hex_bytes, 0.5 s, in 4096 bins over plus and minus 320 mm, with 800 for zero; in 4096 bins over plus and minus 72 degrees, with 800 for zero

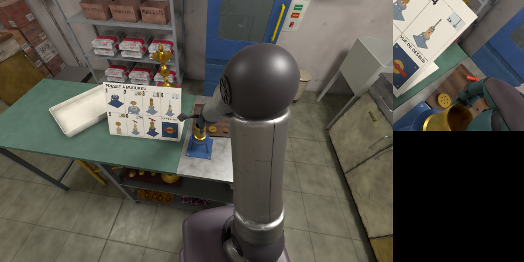R 20 630 519, -1 100 0, -13 0 99, 43, tips 15 16 124, 24 74 126, 6 74 125, -10 43 56, -22 42 50. Base. Head -6 52. Camera 810, 0 79 62, 100 0 0

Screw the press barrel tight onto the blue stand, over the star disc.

7FE8027FF801809BFFB5E800800800800800800800800800800800800800800800800800800800800
